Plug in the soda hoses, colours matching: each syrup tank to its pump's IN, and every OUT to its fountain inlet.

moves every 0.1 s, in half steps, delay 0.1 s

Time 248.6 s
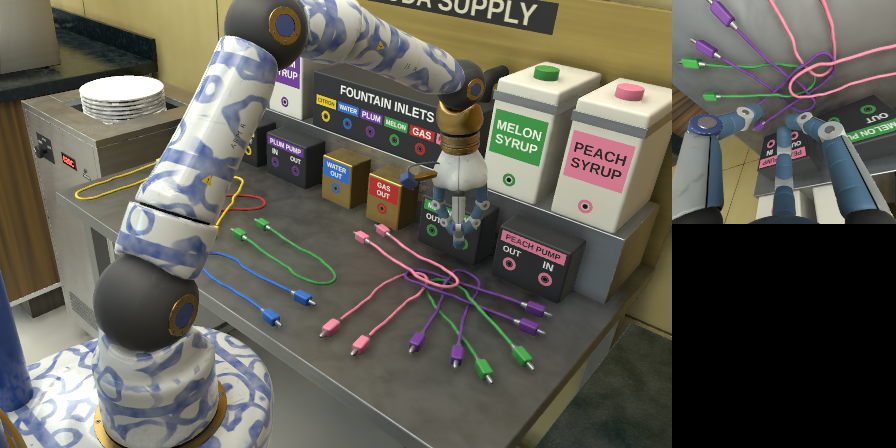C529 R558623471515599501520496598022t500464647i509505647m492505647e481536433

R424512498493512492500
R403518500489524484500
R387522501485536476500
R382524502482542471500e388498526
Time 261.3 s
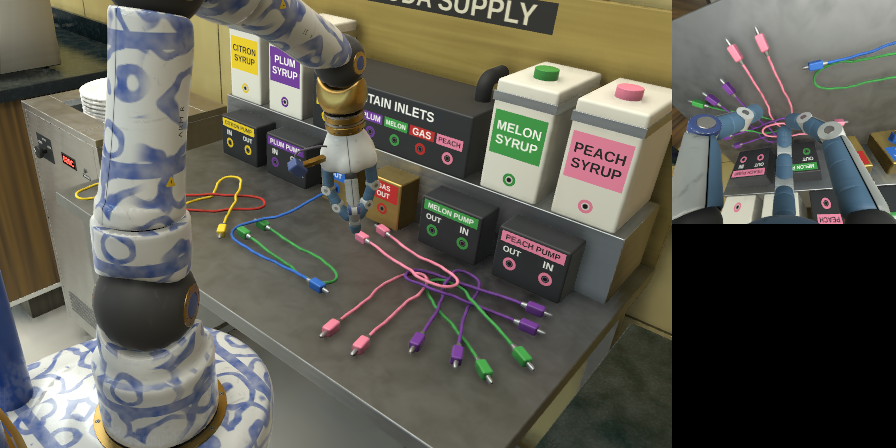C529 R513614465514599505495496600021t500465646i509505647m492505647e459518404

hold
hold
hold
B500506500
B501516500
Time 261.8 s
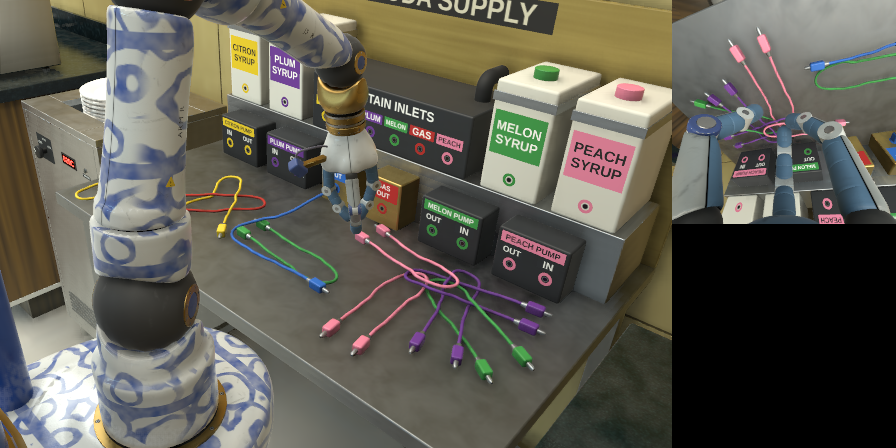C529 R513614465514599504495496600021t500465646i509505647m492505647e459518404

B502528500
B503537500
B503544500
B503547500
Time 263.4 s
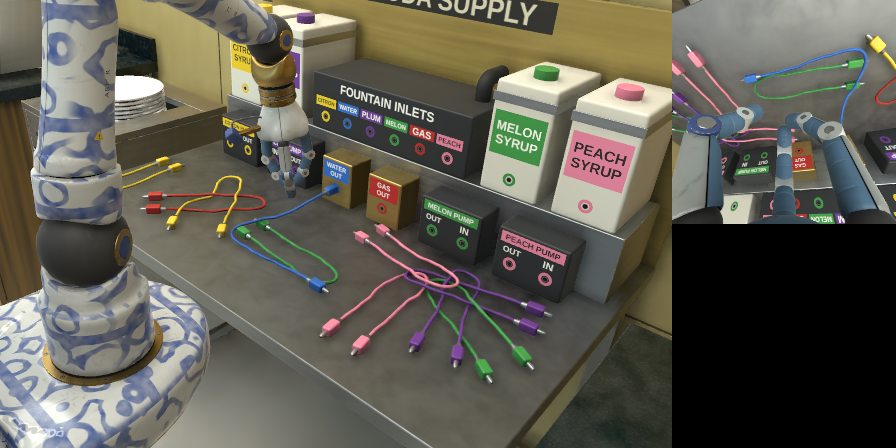C529 R485614493514599504495497600021t500465646i509505647m492505647e431518432

R515530486498504499500
R519538482495520494500
R519540484490540487500
R516538485486552482500
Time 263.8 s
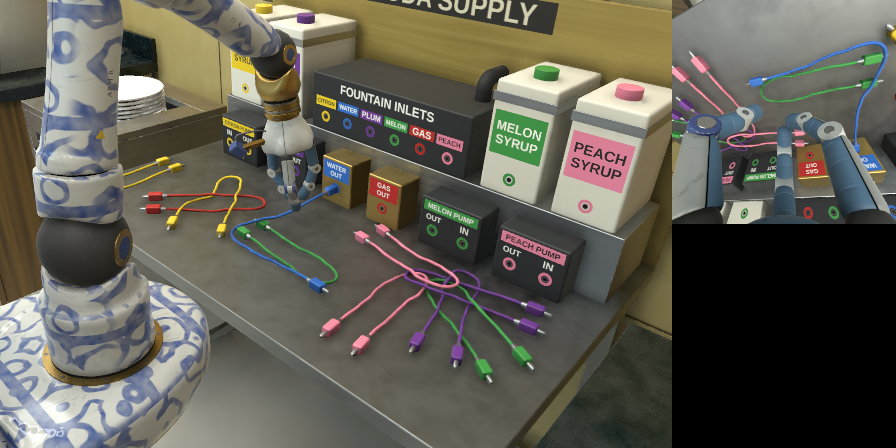C529 R489620490517599500505499600021t500465646i509505647m492505647e432518435

R515536486485558476500
R514536488486560472500
R514536488490560470500
R517540488492558467500e471536578
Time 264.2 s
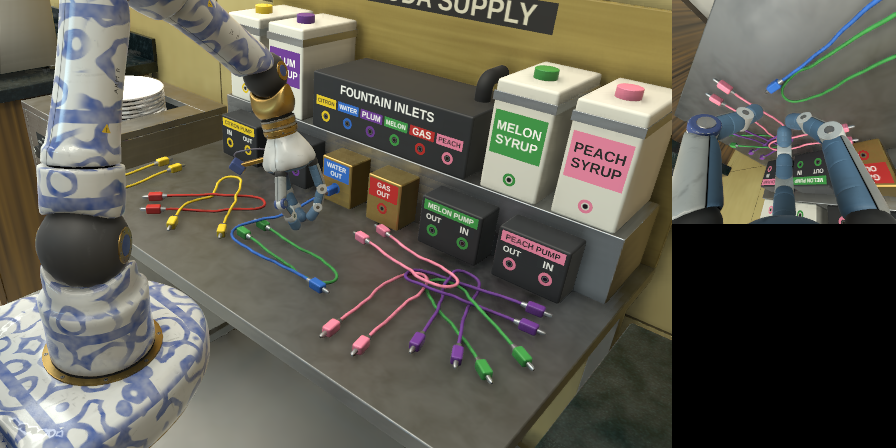C529 R492628487530593480546505589021t500465646i509505647m492505647e431522447

R518548483492552467500
R520556483496532479500
R522558481
R516546482
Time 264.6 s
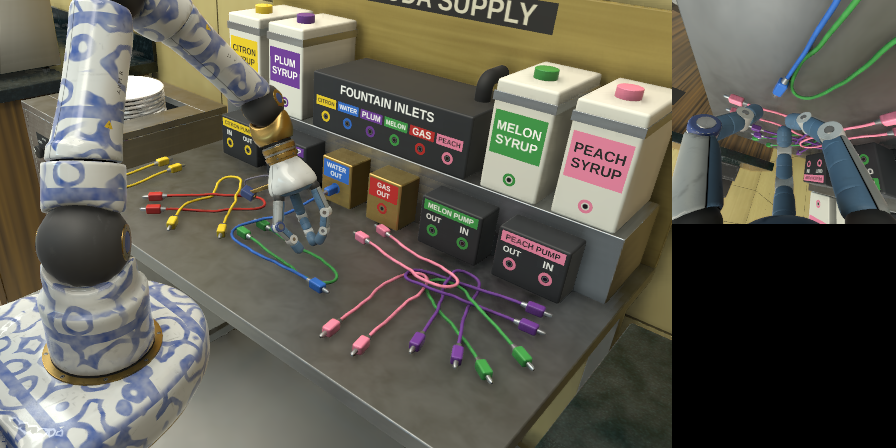C529 R497639483538586465571497571021t500465646i509505647m492505647e426530463

R506530492
R502514497
hold
R500500500
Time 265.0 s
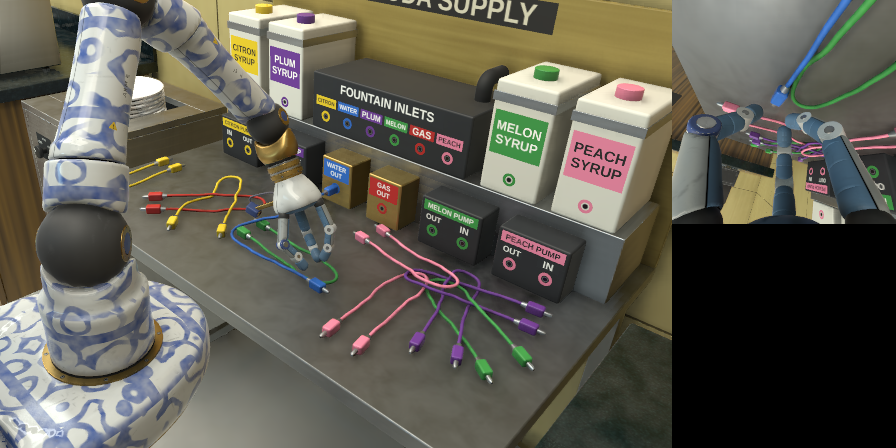C529 R498644481538586465571497571021t500465646i509505647m492505647e428533467

hold
R499502502
R501512506
R504526511500500497500
R504542511
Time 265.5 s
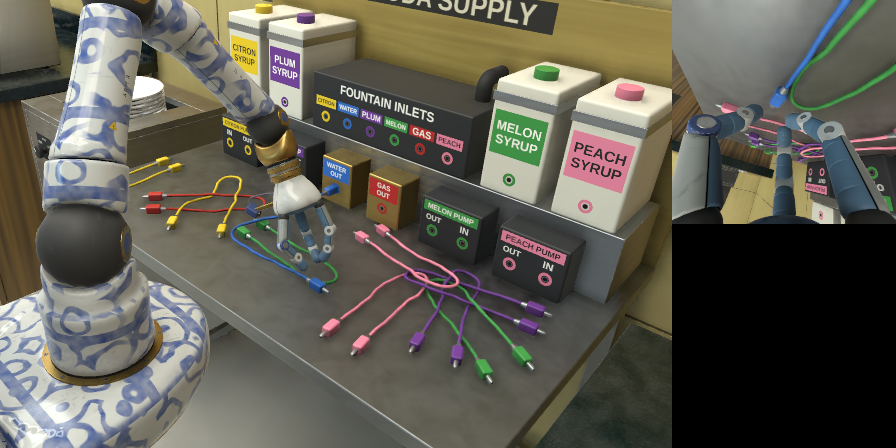C529 R498645481538586466571497571021t500465646i509505647m492505647e428534468

R504550508498498499500
R504540505
R502524501t500500501
R500510493
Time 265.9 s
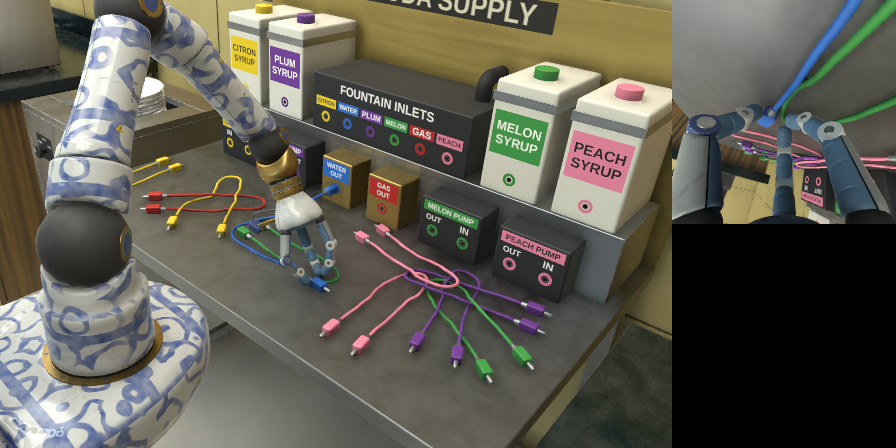C529 R499655483539585465570497571021t500465646i509505647m492505647e429541475

R499504484
R500502483t500499500i503500501
R502502484t500497500i504500502
R501502488t500495500i506500503
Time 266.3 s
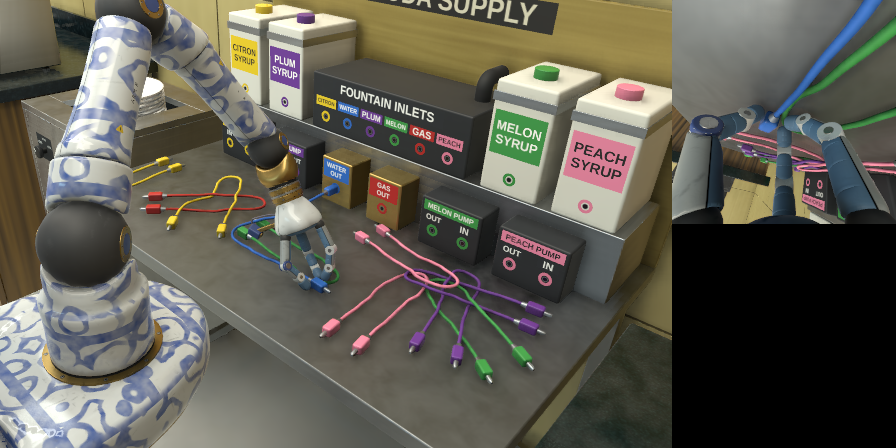C529 R499656481539585465570497571019t500466646i507505646m492505647e429540475

Rt500495500i507500503
Ri509500504
Rt500500501i510499504
Rt500502500i499498500m502498500
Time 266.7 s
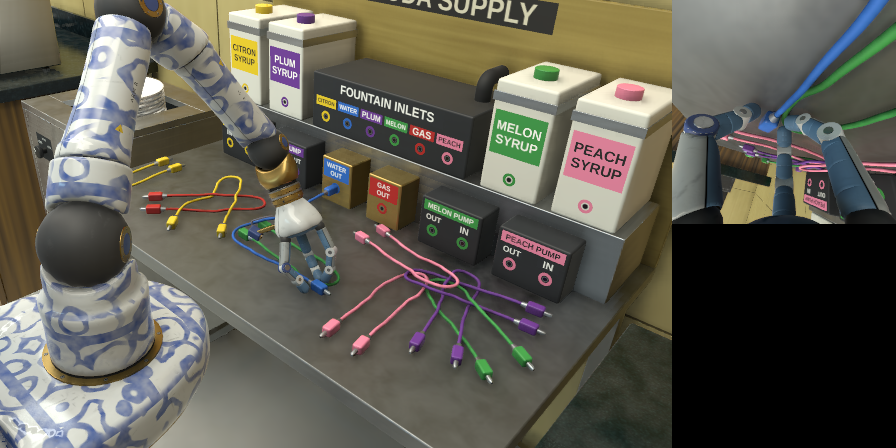C529 R499655480540585465570497571022t500461646i507505646m492505647e429540475

R499500494t500504500i496497500m504497500
R500496490500500500500t500505500
Rt500505500i496498500m505497499
Rt500505500i494497499m507497499
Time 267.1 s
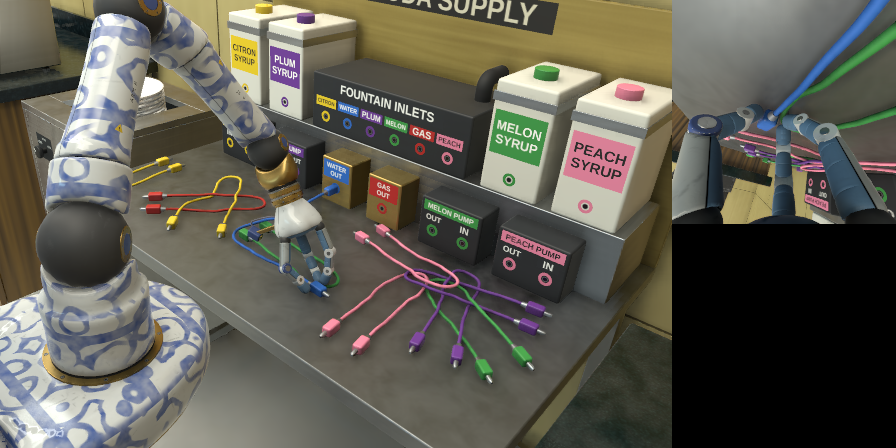C529 R499655479540585465570496571017t500466647i506503647m493503648e429540474

Rt500505500i494497499m507497499
Rt500506499i491495495m510496495
Rt500518494i476488483m524488482
Rt500528487i465481468m535482468
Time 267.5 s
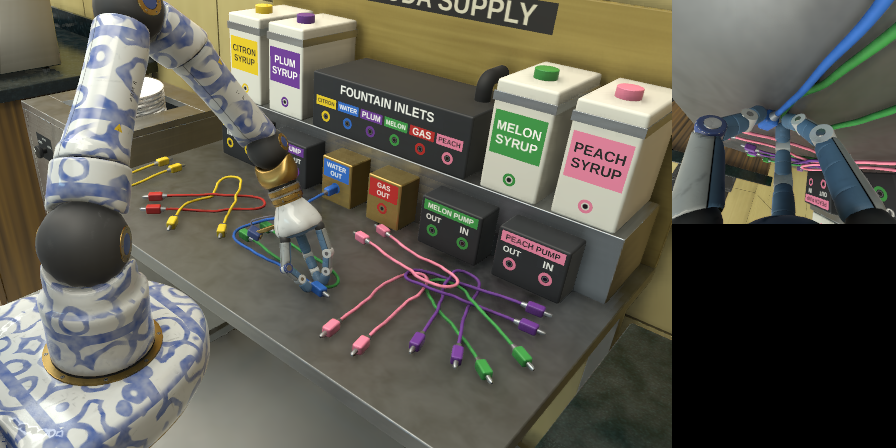C529 R499655479540585465570496571012t500470647i506502649m494501648e429539474

R500492500t500529486i462480464m537481465
R500482500i463481464m536481465
R501474498
R501472498t500524489i466483469m534483469
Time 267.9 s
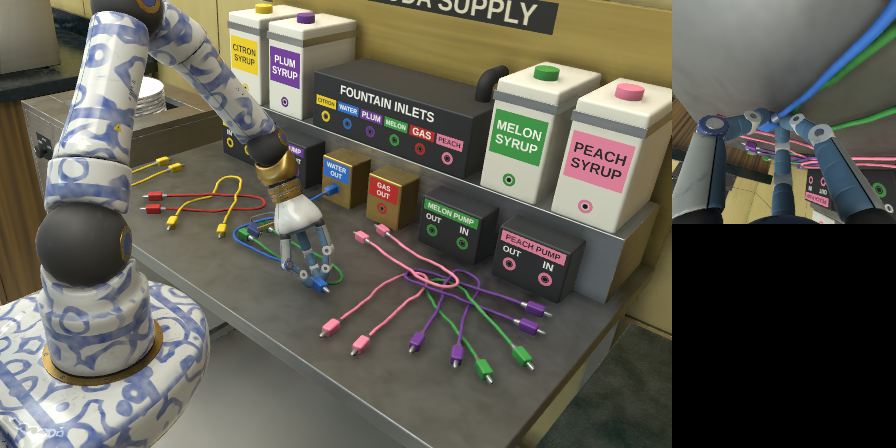C529 R499653479540585465570496571008t500473645i505500648m495500648e429538473

R500482500t500518492i472486477m528486477
hold
R500498500
hold
hold
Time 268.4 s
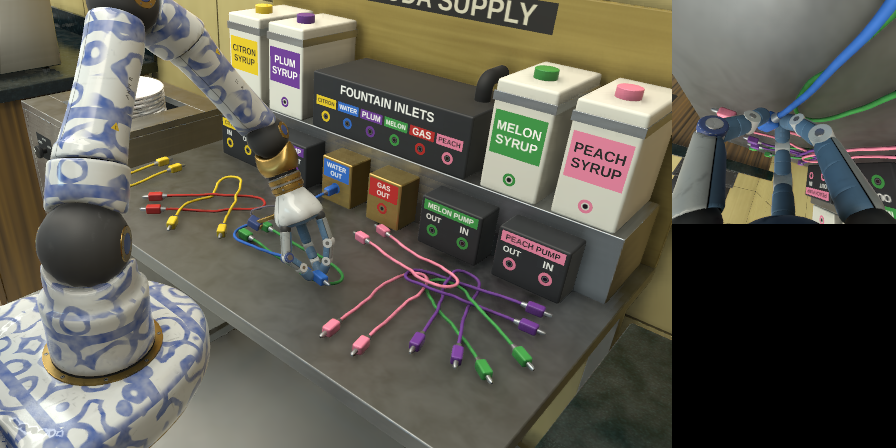C529 R499649479540585465570497571009t500473646i505500648m495500648e428536470

hold
R500496500
R500492503
R500482517
R498472533502496501500
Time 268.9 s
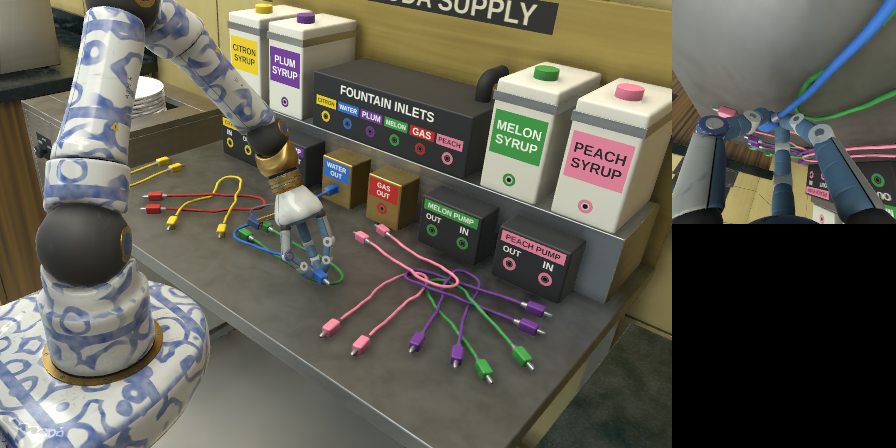C529 R499648479540585465570497571009t500473646i505500648m495500648e428536470

R495464554502480507500
R494458568502462514500
R493456572502448517500
R492458571505438516500t500520491i470485475m530485475
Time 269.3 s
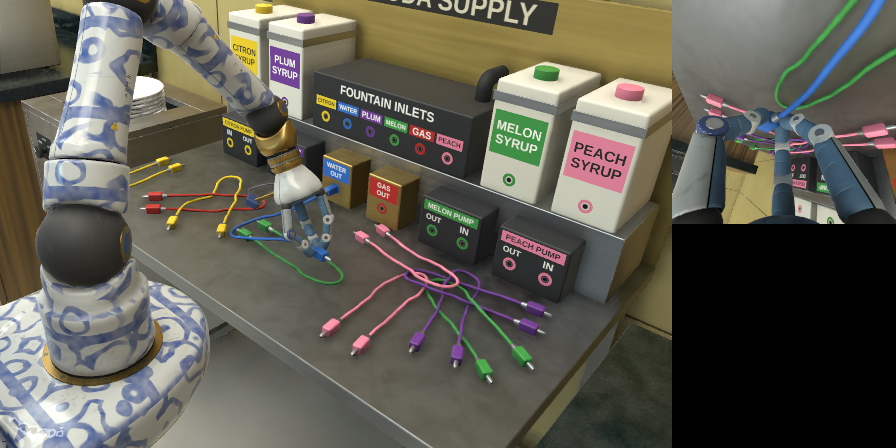C529 R499641490540588472559499581009t500473646i505500648m495500648e429532466

R490462570508432513500t500523490i467484471m533484471
R490466567507430510500t500525488i465482467m535482467
R491470566508428506500t500527487i464482465m536481465
R489472564508428503500
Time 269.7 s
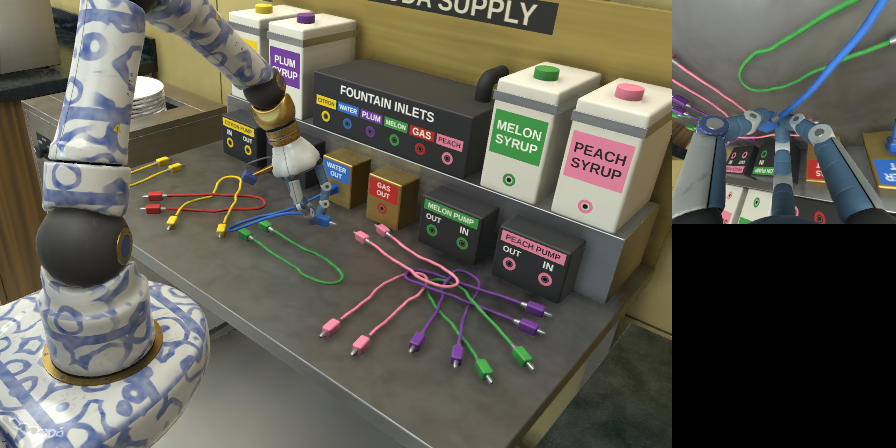C529 R497634506538592495514500599009t500473645i505500648m495500648e433527457

R487472565507430498500
R486472569509430492500
R485474574510430487500
R485474576510434487500
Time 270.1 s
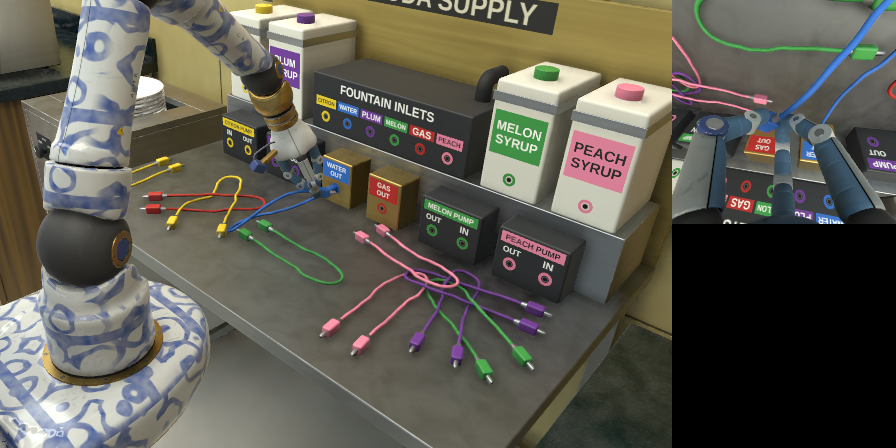C529 R494628521536591519462495592008t500473645i505500648m495500648e436525452

R484472588508446486500
R487470598507458488500
R496472609506476492500
R511476613
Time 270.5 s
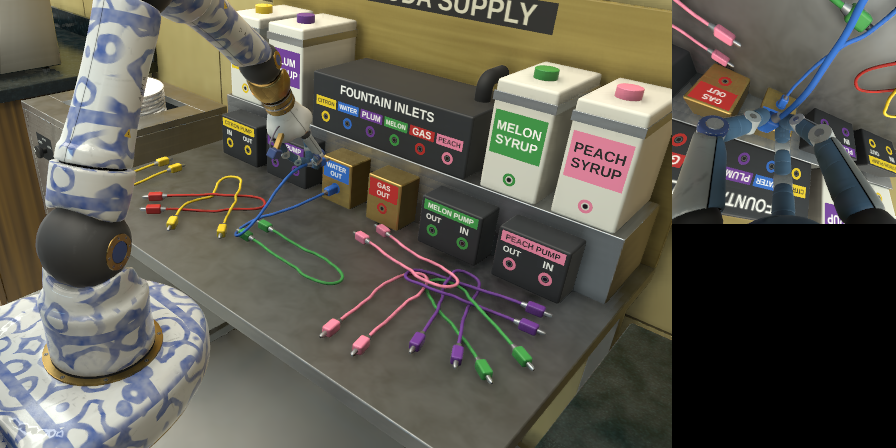C529 R491622541533587538428497569008t500473645i505500648m495500648e440526453

R525484601
R537492577
R534496548
R524500528
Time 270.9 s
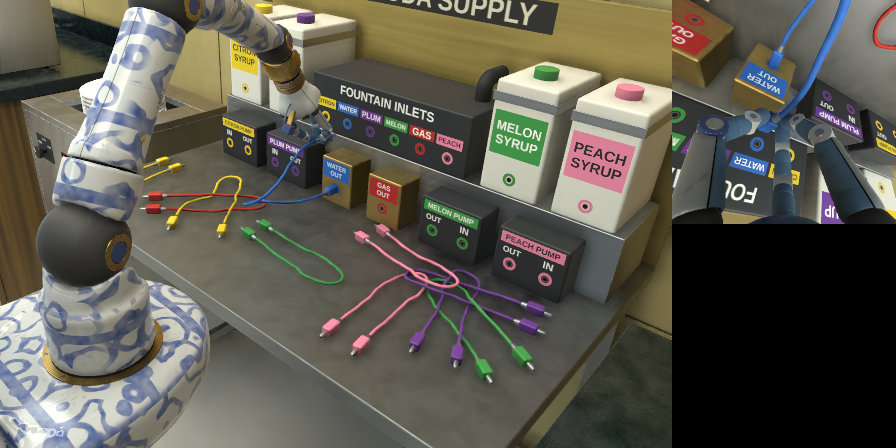C529 R495618562532586540425497567008t500473645i505500648m495500648e445536466

R512500511
R503500502500500500500
Rt500521490i469485473m531484473
R500500500t500518492i472486477m528486477
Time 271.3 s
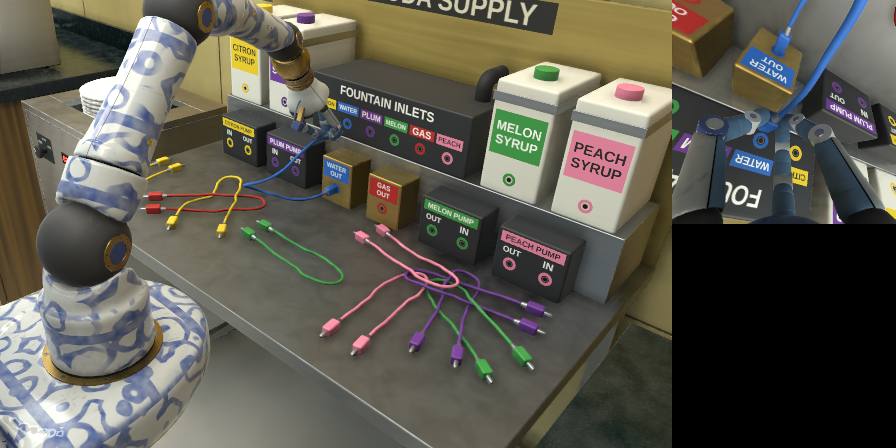C529 R499618566532586540425497567008t500473645i505500648m495500648e448539469

hold
hold
hold
hold
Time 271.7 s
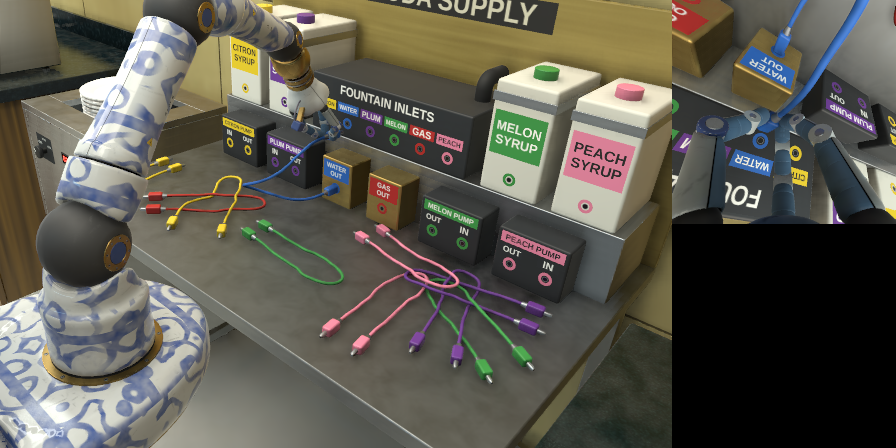C529 R499618566532586540425497567009t500473645i505500648m495500648e448539469

hold
hold
R499496502499496502500
R499492502499492502500
R499490504496488502500
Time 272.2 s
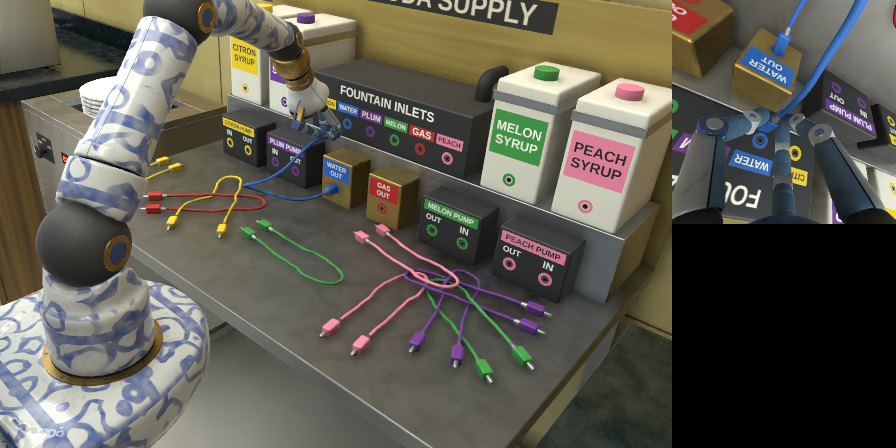C529 R498618566531586540425497566009t500473645i505500648m495500648e448539469

R499488504495486504500
R502488507495486506500
R504490508496488505500
R509496512
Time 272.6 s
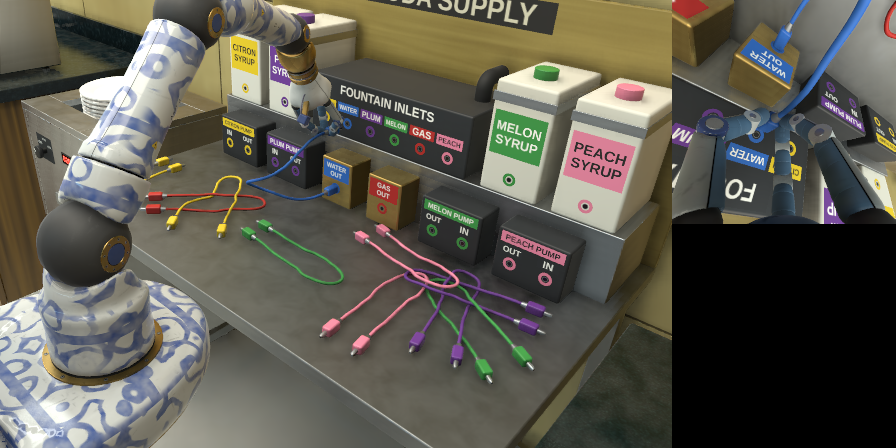C529 R498616567525588540419496559009t500473645i505500648m495500648e452540469

R512500514
R512500514
R510500513
R510498513
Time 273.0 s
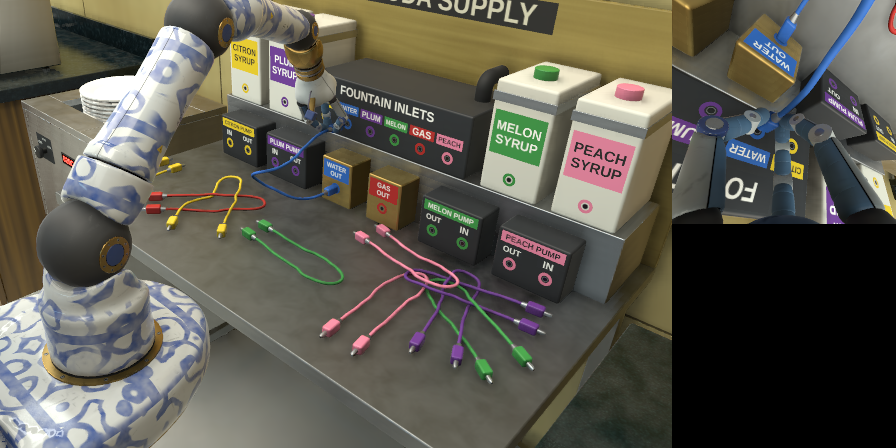C529 R500615570523589540417496556009t500473645i505500648m495500648e454544471

R512500511
R513500512
R512498514
R515498516t500520491i470485475m530485475
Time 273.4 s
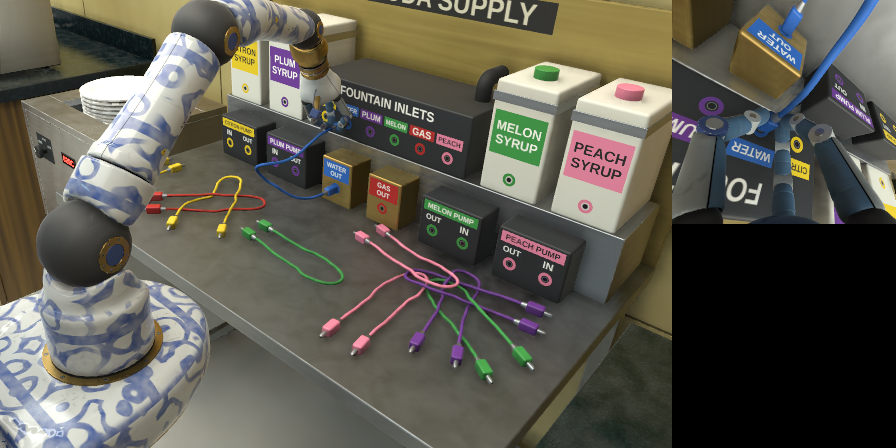C529 R502615572523589540418496556009t500473645i505500648m495501648e456547473

R518502519t500523490i467484471m532483471
R518502516t500525488i464482467m535482467
R517502518t500526487i462481464m535481465
R514502515
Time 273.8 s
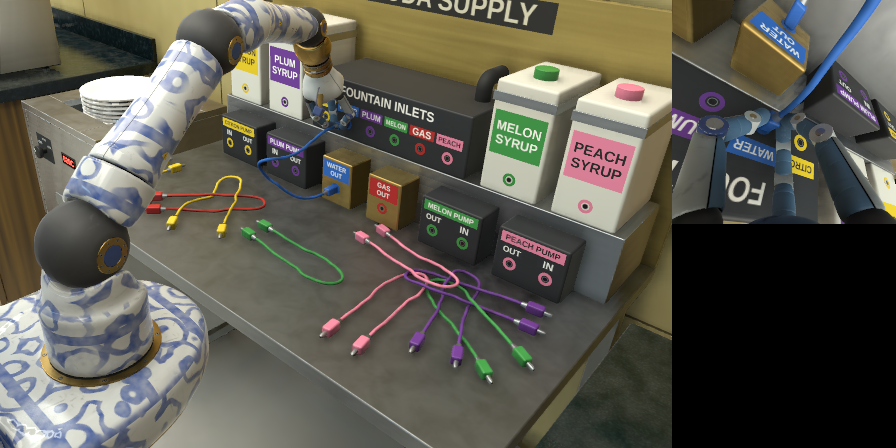C529 R504615574523589539418496557008t500474645i506500648m496501647e457551476

R510498510m534481466
R504498505
R497498498
R497498498
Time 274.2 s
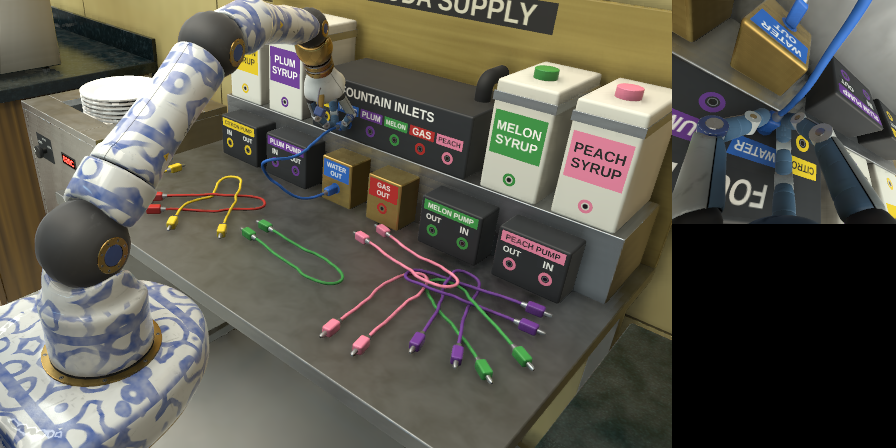C529 R504615574523589539418496557008t500474645i506500648m497501647e457551476

hold
hold
R500498500t500507497i476490482m521489483
Rt500484499i504506500m494505500
Rt500485499
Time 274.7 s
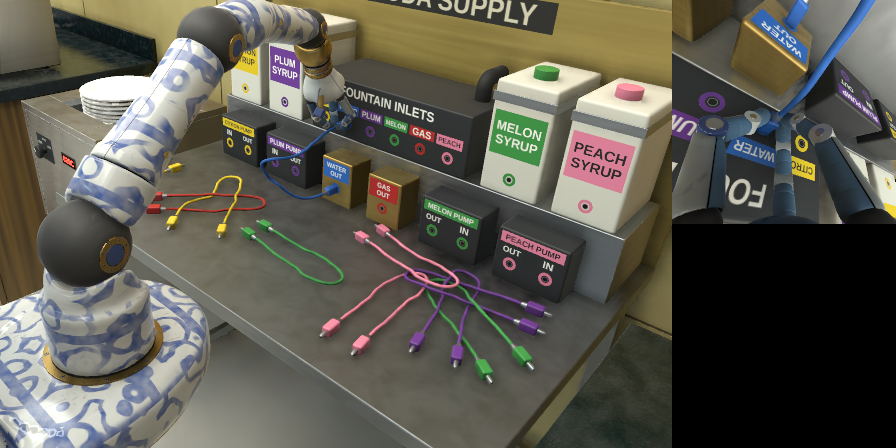C529 R504615574523589540418496556009t500473645i506500648m496501647e457549475

Rt500485498i503505499m496504499
Rt500496501i501502499
Rt500504502
Rt500506503
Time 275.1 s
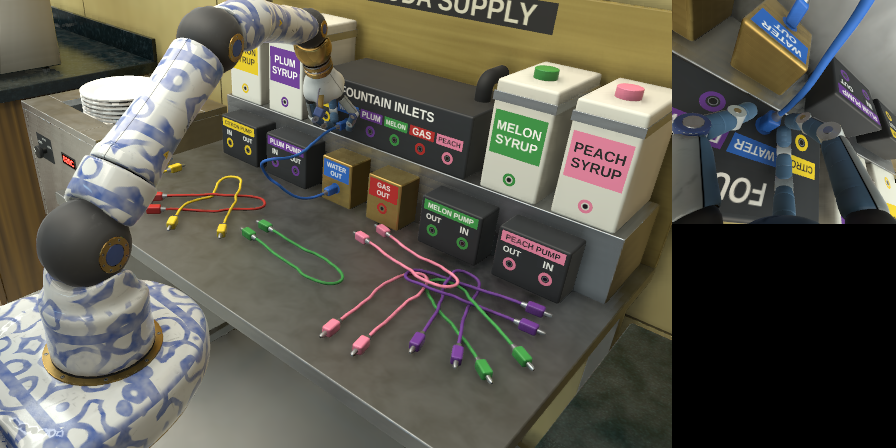C529 R504615574524589540418496556026t500457644i509505647m492505646e457549475

Rt500505501
hold
Rt500501500
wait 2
R492482494500498500500
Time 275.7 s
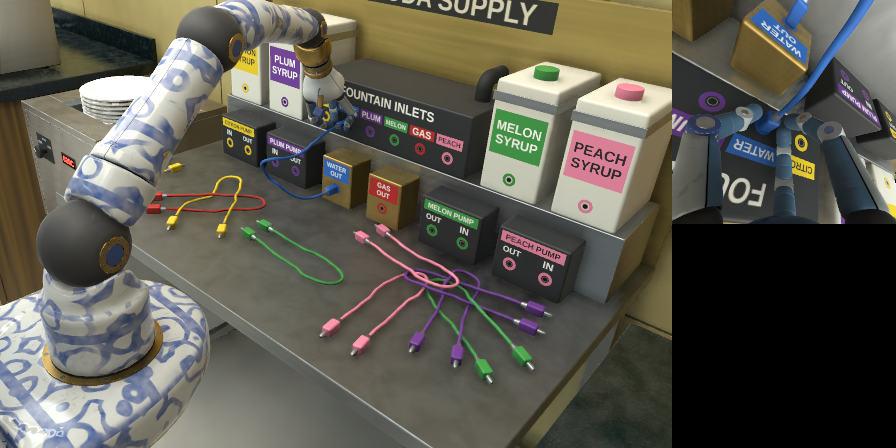C529 R504615574524589540418496556021t500464646i508505646m491505646e457549475

R481462486500496500500
R466450465496482502500
R459452445492464501500
R472468424490450503500
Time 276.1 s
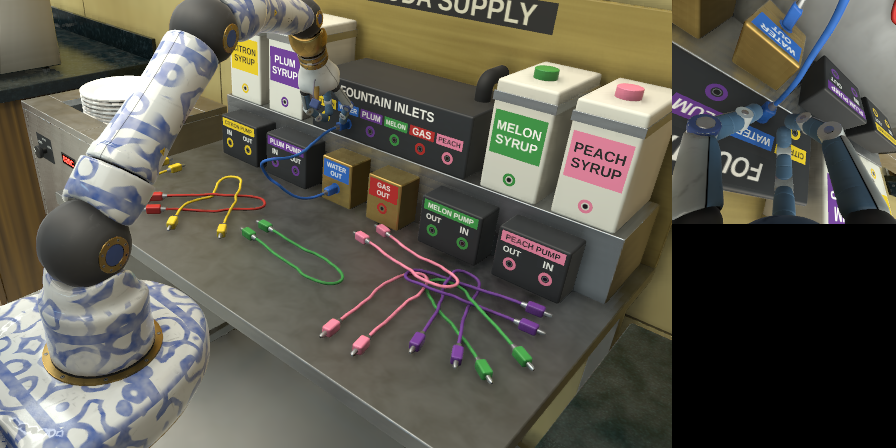C529 R500609571521589541414497552021t500464646i508505646m491505646e455544470

R491488411492440504500
R515506409495434504500
R533514412498430503500e553494442
R542520417501430506500
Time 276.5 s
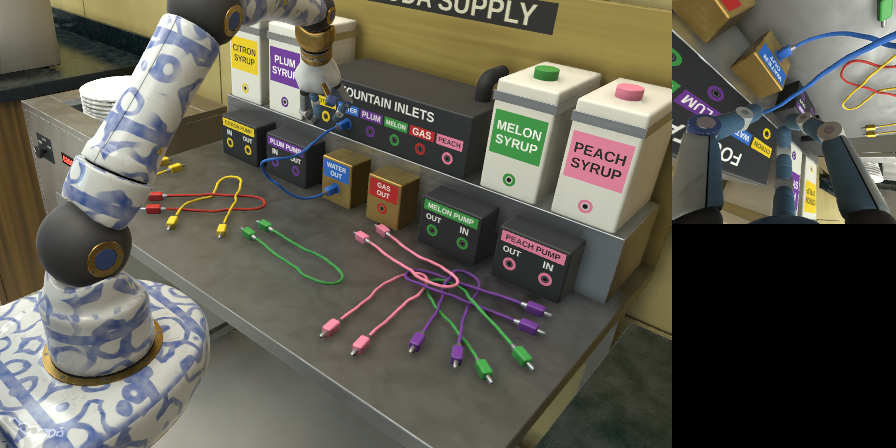C529 R497605553503591541401497513021t500464646i508505646m491505646e461535455

R548526419504430505500
R554532418509434504500
R554536418514438505500
R555548416514448505500e574546451
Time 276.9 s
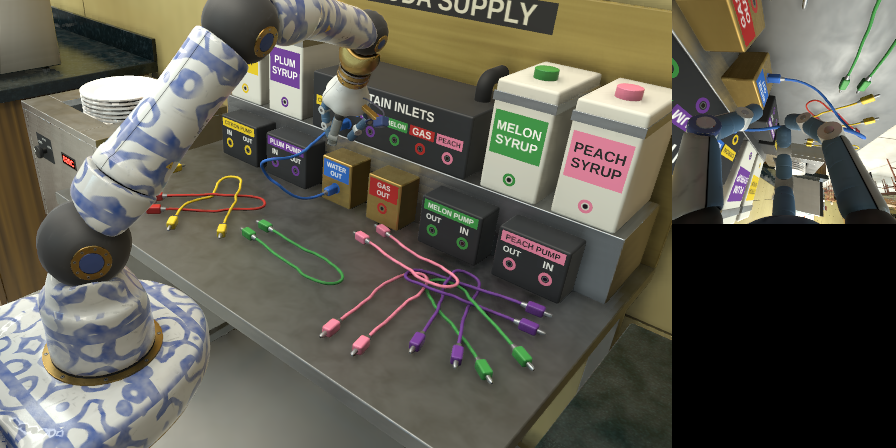C529 R506611536480590539407495463021t500464646i508505646m491505646e474538445

R555562416509460504500e590566430
R552580424506478502500e589574421
R545592436e569570431
R527594460e547560457
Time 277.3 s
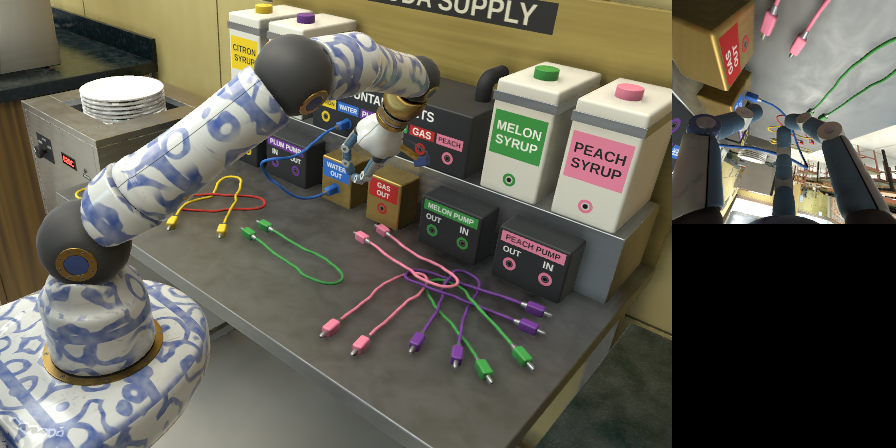C529 R517624518465586538422496437021t500464646i508505646m491505646e492550430

R514584478e532550477
R507560490e521536488
R501538496e514524495
R500518500
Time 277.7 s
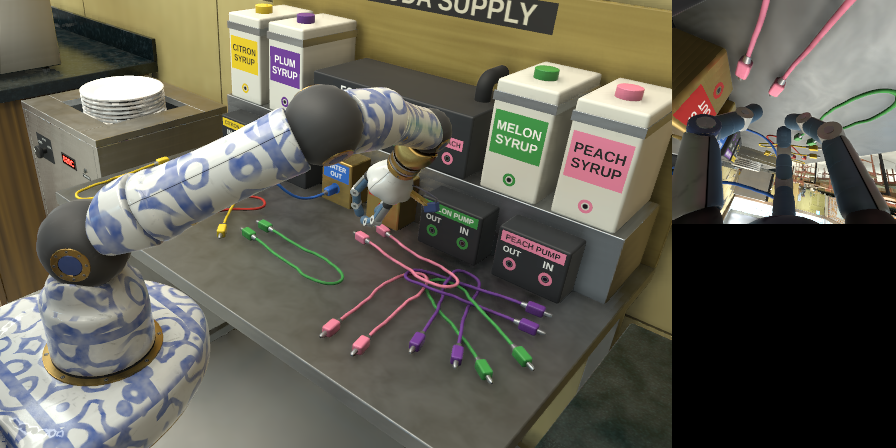C529 R520641512465585538423497437021t500464646i508505646m491505646e500562424

R500504500
hold
hold
R497512508498502499500e506512502
R495528516497502498500e511526506
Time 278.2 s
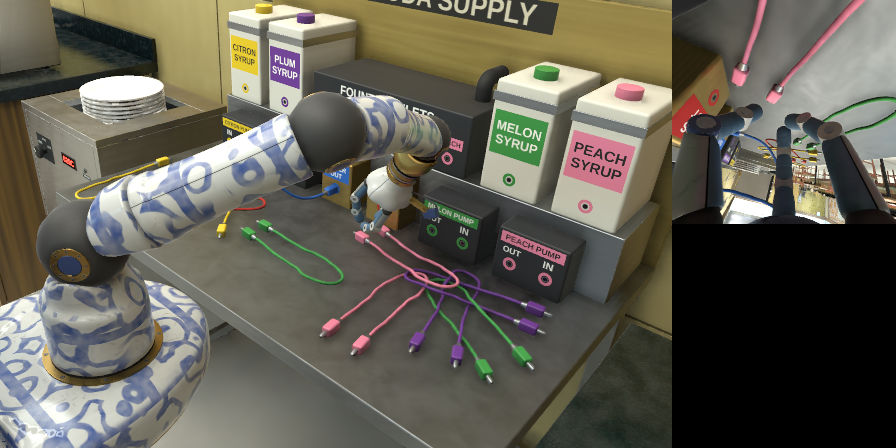C529 R520643512465586538423497437021t500464646i508505646m491505646e500563424

R497546518495504496500e515536506
R496552515495504496500e514534508
R497542508
R500526503500502497500
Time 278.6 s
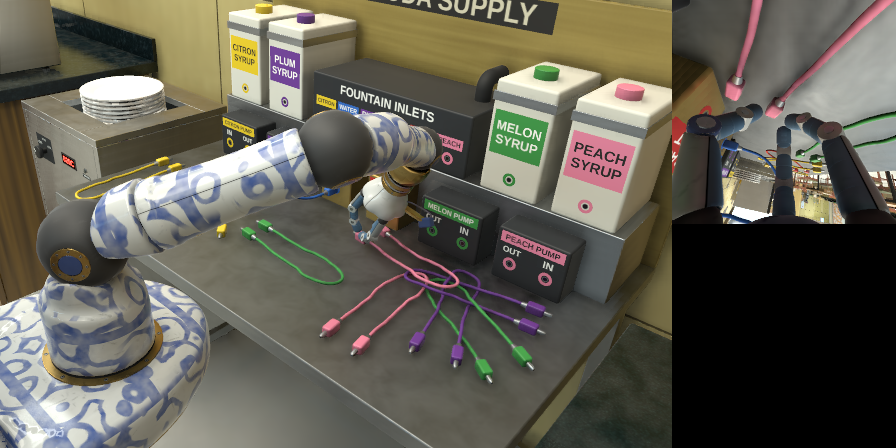C529 R520652515468587536421496439021t500464646i508505646m491505646e503570425

R500512500
hold
hold
hold
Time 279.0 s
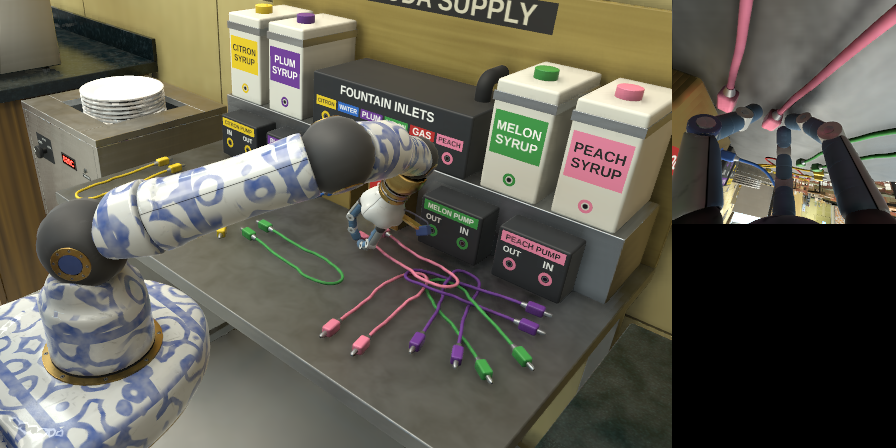C529 R519655516469588536421497439021t500464646i508505646m491505646e504571426

R500504500t500504500i496498500m504498500
R500506500
R500504500t500504500i496498500
Rt500504501i497498500m504498500
Rt500504500
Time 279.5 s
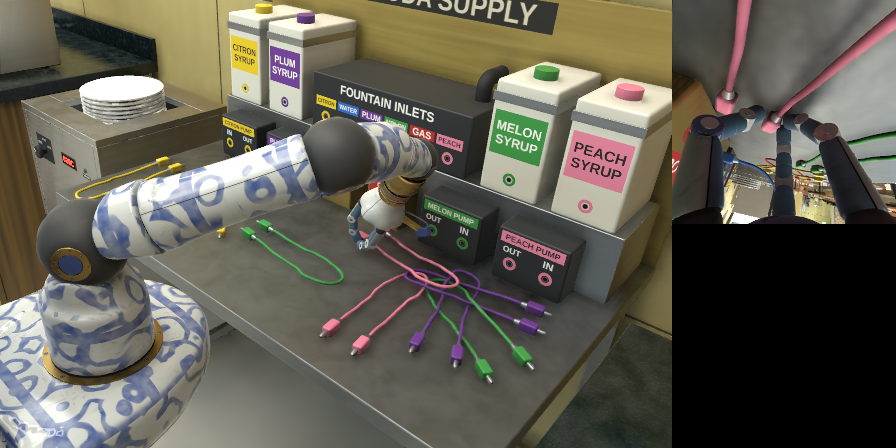C529 R519656516469588536421497439016t500468646i506503647m493504647e504572426

R500498500t500505500i497499499
R497484498t500506500
R492464494t500506498i491495494m510495494
R475444484500496500500t500516493i478488483m523487483
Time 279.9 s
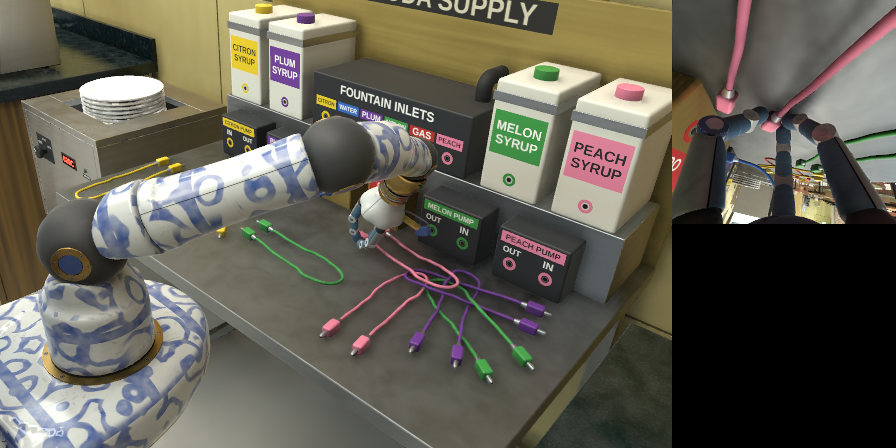C529 R519655516469588536421497439013t500472647i506503648m493503648e503571425

R456434475500492500500t500525487i467482471m533481470
R439436465499488502500t500528485i465481467m535481466e480454453
R425444457499486502500t500527486m534481467e480462443
R415454454499484502500e476462445
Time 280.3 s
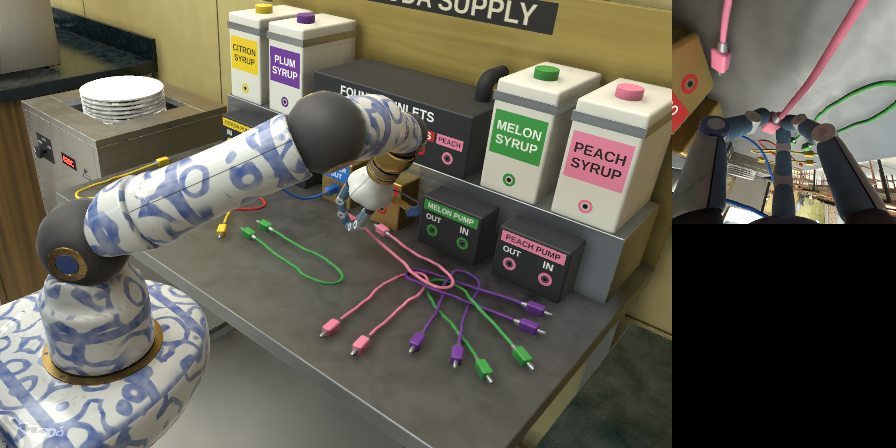C529 R511642511468588535424497436008t500474646i505501646m495502647e500561418

R406466455499482502500e479472447
R404480458500480503500e487486450
R401492462500480503500e487488460
R398502466500480503500e486486475
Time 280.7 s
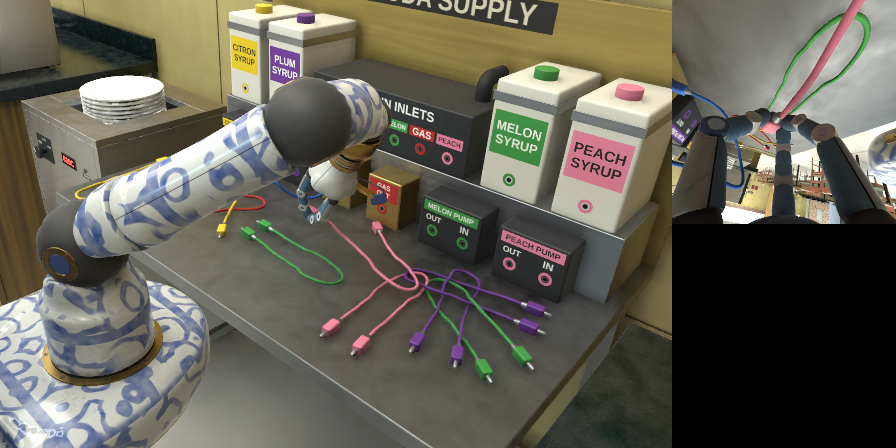C529 R491635501464588531432497427008t500474646i505502646m495502647e495554407

R396510472499480504500e497500480
R397518478499480504500e508514489
R399526482502482504500
R398534486502484504500
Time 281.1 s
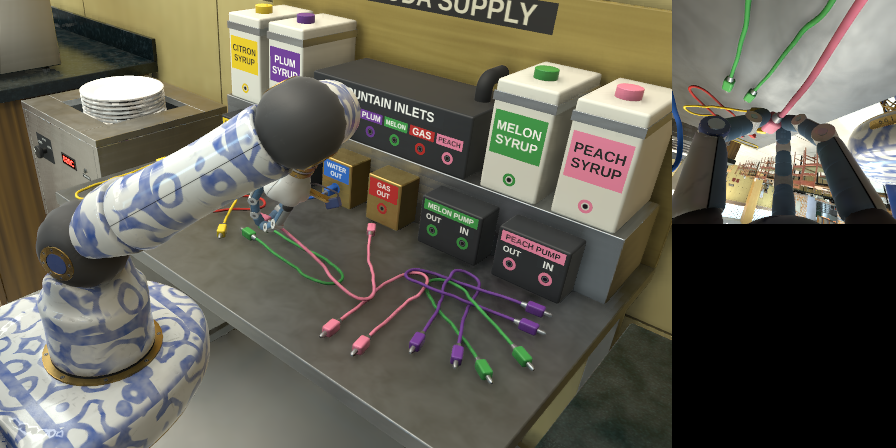C529 R469637495458587525443497418008t500474646i505502646m495502647e494553403

R403542490500484503500
R416552495500486503500
R432558497503490502500
R457554498
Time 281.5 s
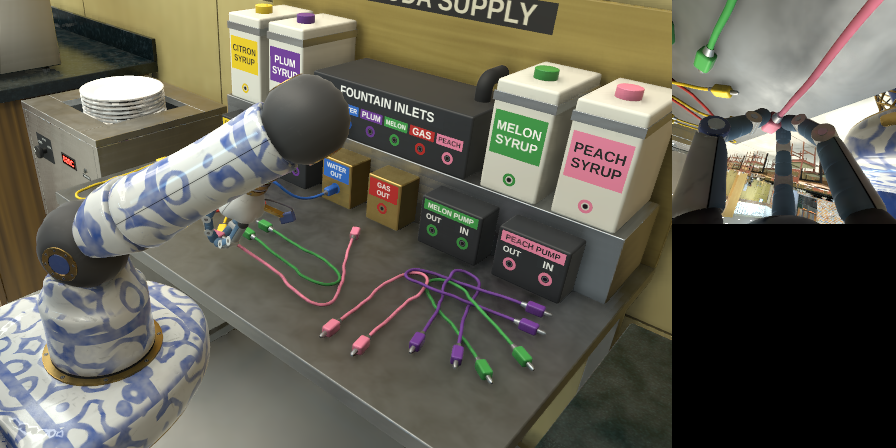C529 R449646492454586521453497412008t500474646i505502646m495502647e495554409

R480542500500498500500
R494524501
R498508499
hold
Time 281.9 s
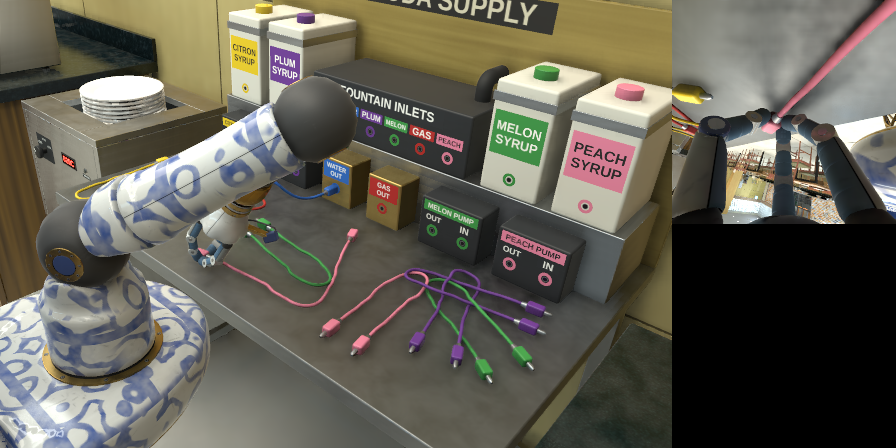C529 R443655492453586520455497411008t500474646i505502646m495502647e497556416

hold
Rt500507496i480490485m520490484
Rt500484500i504503501m496503500
Rt500485499i504503500
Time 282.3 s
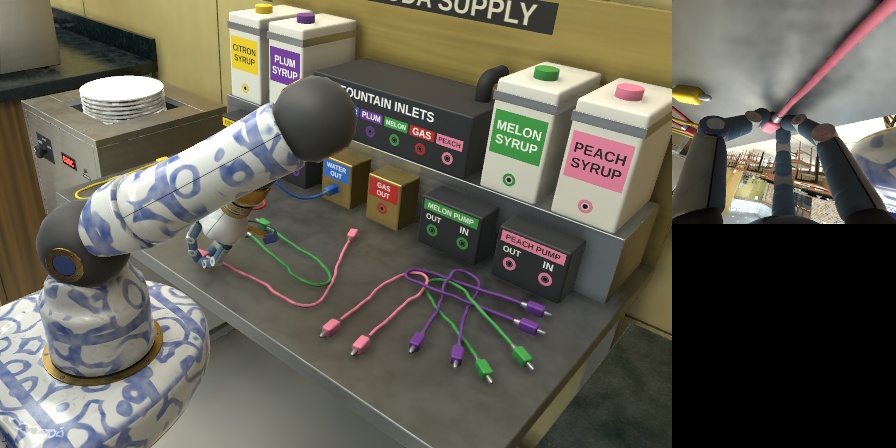C529 R443655492453586520455497411009t500472646i505501646m495501647e497556415

Rt500484498
Rt500495500
Rt500503501
Rt500507502i500501500
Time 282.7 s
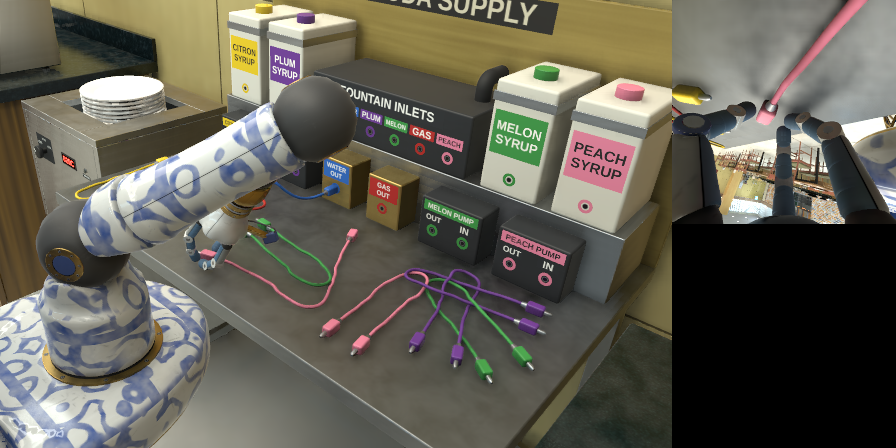C529 R443655492453586520455497411026t500457645i509504646m491505647e497556415

hold
Rt500503501
hold
Rt500501500
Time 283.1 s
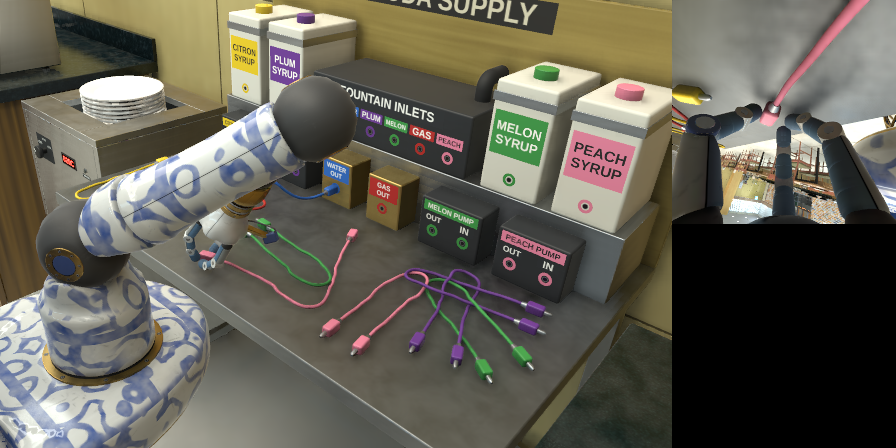C529 R443655492453586520455497411022t500464646i508505646m491505647e497556415

hold
R503498500
R518490493499502502500
R536480489496506502500
R553480482483522500500
R563482479470542500500
